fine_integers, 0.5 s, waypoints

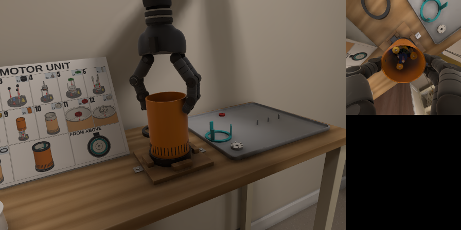R 550 -51 159, -1 -1 -100, -91 -42 1, 89, tips 0 -58 176, 15 54 178, -15 54 178. Base. Camera 163 308 307, 68 -66 -32, -71 -70 -7
54970,-5058,15853,26395,-16848,-54,8882,0,-5758,17616,1517,5389,17766,-1517,5359,17766,0,0,0

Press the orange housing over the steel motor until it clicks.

55057,-5135,15620,26392,-16854,-55,7423,0,-1931,16952,1517,2282,17306,-1517,2235,17296,3,0,0
